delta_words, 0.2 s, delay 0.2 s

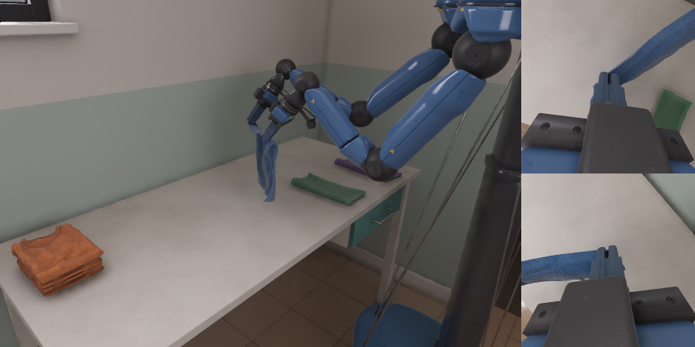R -26 390 1402, -55 82 -15, -29 -2 96, 4. L 31 390 1209, -50 82 28, 49 0 87, 3. Base. Camera 1484, 1 40 92, 100 -2 0

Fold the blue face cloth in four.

R left 11 down 1 near 61 tipaway 3 ccw 10 tipleft 2 close 4 L right 20 down 2 near 49 tipaway 1 ccw 10 tipleft 2 close 3 B500500500
